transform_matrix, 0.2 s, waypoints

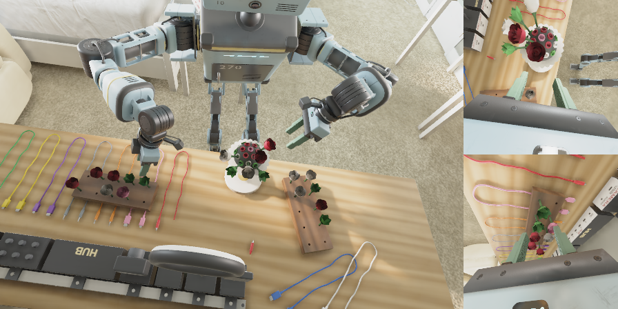R 579 -360 170, 17 -38 -91, 96 27 7, 51. L 543 111 277, 2 -49 -87, -98 15 -11, 51. Base. Camera 961 -135 880, -51 8 -86, 5 100 7
right matrix: -0.217 0.962 0.168 0.579 0.886 0.267 -0.379 -0.360 -0.409 0.067 -0.910 0.170; gripper: 0.051
left matrix: -0.183 -0.983 0.022 0.543 -0.859 0.149 -0.489 0.111 0.477 -0.108 -0.872 0.277; gripper: 0.051
base: 0.000 0.000 0.000

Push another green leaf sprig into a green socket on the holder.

right matrix: -0.332 0.928 0.169 0.598 0.831 0.372 -0.412 -0.365 -0.446 0.004 -0.895 0.145
left matrix: 0.047 -0.991 0.124 0.592 -0.891 -0.098 -0.444 0.143 0.452 -0.090 -0.887 0.263
